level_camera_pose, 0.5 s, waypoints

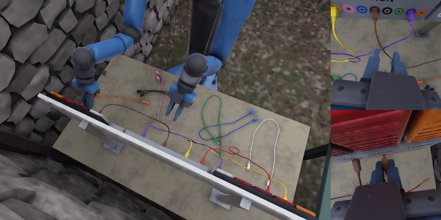R -374 773 341, -21 87 -45, -90 0 43, 11. L -12 746 278, -39 74 -54, -81 0 58, 26. Base. Camera 1042, -5 93 37, 100 5 0
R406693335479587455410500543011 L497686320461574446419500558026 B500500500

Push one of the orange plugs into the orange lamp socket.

R404693331478586454410500543000
